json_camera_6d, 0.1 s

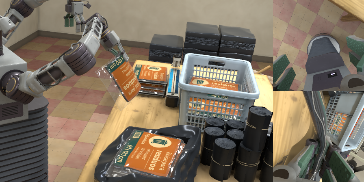R -61 -162 1943, 61 76 24, 79 -54 -30, 6. L -326 -325 2024, -8 92 38, 60 35 -72, 112. Camera 1713, 8 -92 -38
{"right": {"position": [-0.061, -0.162, 1.943], "rotation": [0.100, -0.368, 0.924, 0.787, -0.539, -0.299], "gripper": 0.006}, "left": {"position": [-0.326, -0.325, 2.024], "rotation": [0.796, -0.166, 0.582, 0.599, 0.349, -0.721], "gripper": 0.112}}

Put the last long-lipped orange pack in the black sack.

{"right": {"position": [-0.062, -0.163, 1.942], "rotation": [0.100, -0.369, 0.924, 0.785, -0.541, -0.301], "gripper": 0.005}, "left": {"position": [-0.326, -0.325, 2.024], "rotation": [0.796, -0.167, 0.581, 0.599, 0.348, -0.721], "gripper": 0.112}}
